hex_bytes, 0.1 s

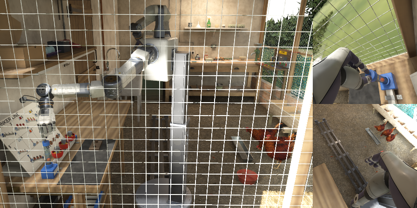R -141 221 2012, -34 92 19, 82 18 55, 96, tips 15 -12 123, 21 106 124, 4 106 125, -13 107 122, -28 104 102. L -521 513 1062, 0 100 0, -28 0 96, 0, tips 15 -35 125, 17 -55 126, 6 -44 74, -10 -40 66, -22 -39 59. Base. Camera 1571, 0 31 95, 100 -1 0

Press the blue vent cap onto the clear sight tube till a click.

800800800800800800000800800800800800800800800800800800800800800800800800800800800800FFF8007EC800800800800800800800800800800800800800800800800
